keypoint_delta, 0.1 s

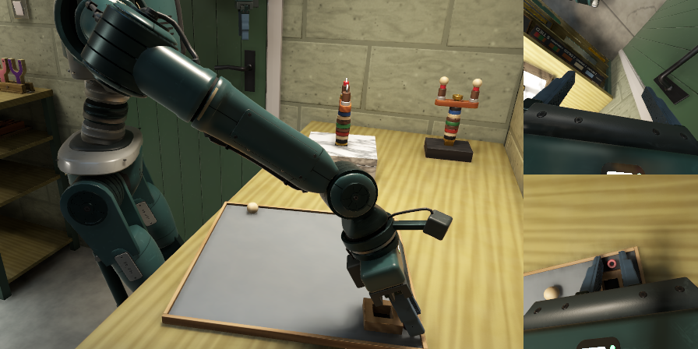R 210 407 457, 49 87 -10, -19 0 -98, 27. L -55 131 1394, 0 100 0, -12 0 99, 110. Base. Camera 436, 0 40 92, 100 -1 0

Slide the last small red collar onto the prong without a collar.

R500502500 L500500500 B500500500
